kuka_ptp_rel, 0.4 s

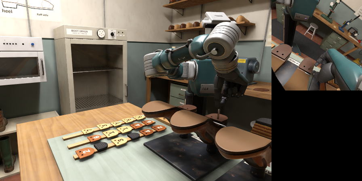R joints 101 32 -82 62 131 -111 -80, 537 -129 1039, -10 -7 -99, -59 81 0, 6, tips 15 32 124, 16 62 125, 7 44 75, -9 40 66, -21 39 59. Torso joints 586. Base. Camera 1098 -396 1208, -97 -2 -23, -3 100 1

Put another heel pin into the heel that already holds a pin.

PTP_REL {A1 -4.10, A2 -2.85, A3 0.03, A4 -4.15, A5 -3.68, A6 1.83, A7 -4.02}
GRIP(6.2)
